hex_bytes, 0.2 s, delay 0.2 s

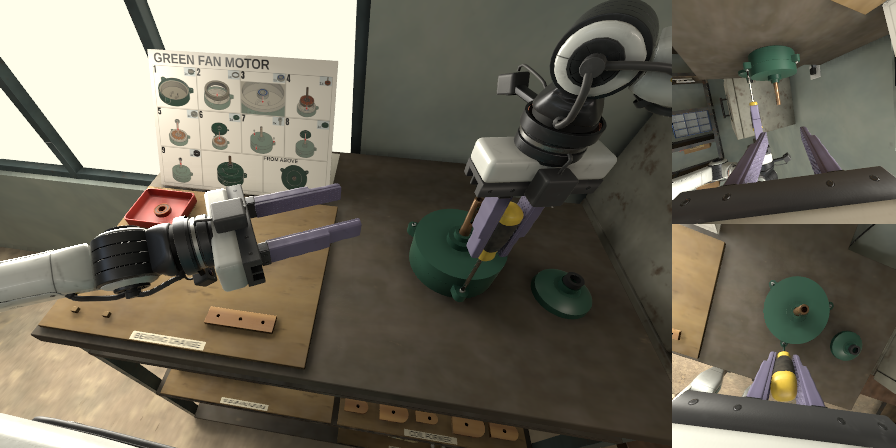R 217 359 274, 0 100 -1, 100 0 5, 29. L 7 310 297, 93 6 35, -35 0 94, 60. Base. Head 12 49. Camera 535, 0 75 66, 100 0 0

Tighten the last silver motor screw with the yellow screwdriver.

8007FD8038077F7DA6FFF80080080080080080088A800800800800800
